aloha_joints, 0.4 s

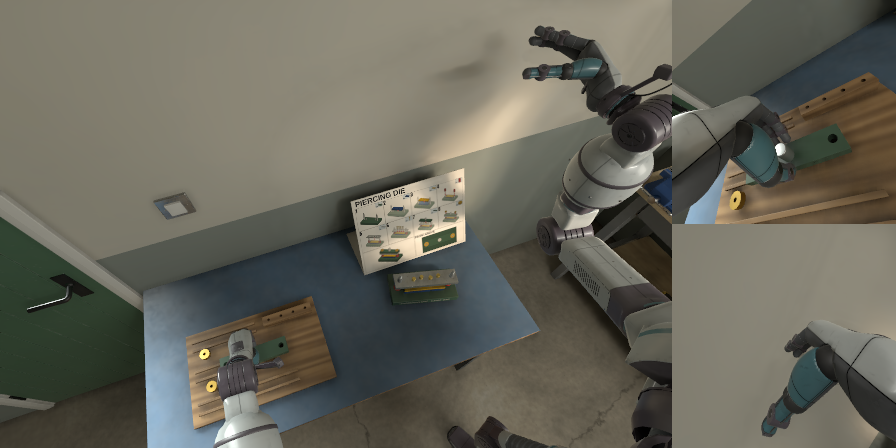R joints 65 39 16 128 23 -91 100, 622 -470 741, 93 36 0, 36 -93 6, 119, tips 21 -14 152, 30 130 154, 6 130 155. L joints 65 53 -55 87 60 -54 13, 798 348 63, -1 0 -100, -96 29 1, 38, tips 22 -29 153, 34 -87 154, 9 -87 154. Torso joints 529. Base. Camera 418 318 1156, 41 -37 -83, -71 -71 -3
[1.140, 0.920, -0.968, 1.517, 1.042, -0.936, 0.219, 0.32, 0.022, -0.029, 0.153, 0.034, -0.087, 0.154, 0.009, -0.087, 0.154, 1.137, 0.678, 0.271, 2.240, 0.406, -1.584, 1.749, 1.00, 0.021, -0.014, 0.152, 0.030, 0.130, 0.154, 0.006, 0.130, 0.155, 0.529, 0.000, 0.000, 0.000]

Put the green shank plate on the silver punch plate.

[1.140, 0.920, -0.968, 1.517, 1.042, -0.937, 0.219, 0.21, 0.022, -0.034, 0.153, 0.034, -0.080, 0.154, 0.009, -0.079, 0.154, 1.137, 0.678, 0.271, 2.240, 0.406, -1.584, 1.749, 1.00, 0.021, -0.014, 0.152, 0.030, 0.130, 0.154, 0.006, 0.130, 0.155, 0.529, 0.000, 0.000, 0.000]
